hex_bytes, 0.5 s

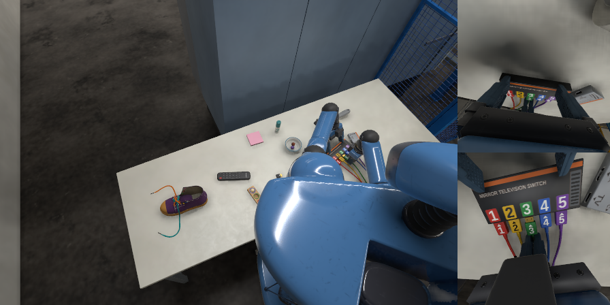R 597 1231 625, 0 100 0, 78 0 63, 6. L 526 1217 714, 30 88 -37, 78 -1 62, 93. Base. Camera 1250, -3 87 49, 100 4 0

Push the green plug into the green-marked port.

8577FE7F7803823800FFC800800800800800800003800800800
